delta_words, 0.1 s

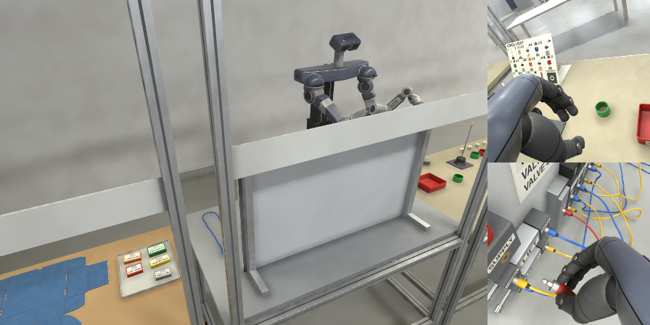R 647 781 1450, 39 90 -20, -86 28 -43, 9, tips 15 34 124, 23 57 126, 7 58 125, -11 43 56, -22 42 51. L 1156 814 1953, 5 94 -33, -85 21 48, 27, tips 15 -26 124, 23 -68 125, 6 -68 126, -10 -41 66, -22 -39 60. Base. Camera 1917, -2 48 88, 100 5 0

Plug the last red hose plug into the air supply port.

R right 8 down 1 near 29 tipnear 1 cw 4 tipright 2 close 9t503525490i498486495m498489495r500500500l500500500 L right 0 tipaway 0
